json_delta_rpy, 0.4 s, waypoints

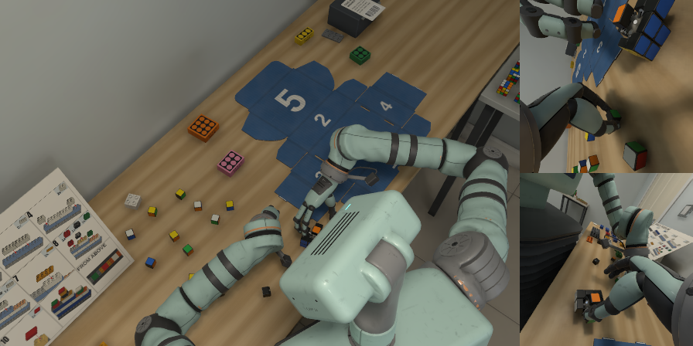R 381 -136 86, -34 15 -93, -3 99 16, 71, tips 13 -2 105, 20 81 105, 5 81 105. L 466 -35 16, 27 21 -94, -60 80 1, 9, tips 13 -23 105, 13 -52 106, 5 -37 58. Base. Camera -49 246 1185, 47 -26 -84, -49 -87 -1

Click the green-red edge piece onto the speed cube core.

{"right": {"position": {"x": -0.8, "y": 0.3, "z": -2.2}, "rotation": {"roll": -4.1, "pitch": -13.0, "yaw": 21.9}, "thumb": {"thumb_x": 0.2, "thumb_y": 0.0, "thumb_z": 0.0}, "index": {"index_x": 0.1, "index_y": 0.0, "index_z": 0.0}, "middle": {"middle_x": -0.3, "middle_y": 0.1, "middle_z": 0.0}}, "left": {"position": {"x": -4.9, "y": -1.1, "z": 21.2}, "rotation": {"roll": -1.0, "pitch": -0.1, "yaw": -0.8}, "grip": 0.23, "thumb": {"thumb_x": -0.1, "thumb_y": 6.6, "thumb_z": 0.0}, "index": {"index_x": 0.0, "index_y": -8.5, "index_z": 0.0}, "middle": {"middle_x": 0.0, "middle_y": -0.1, "middle_z": 1.8}}, "base": {"forward": 0.0, "left": -0.1, "turn_left": 0.0}}
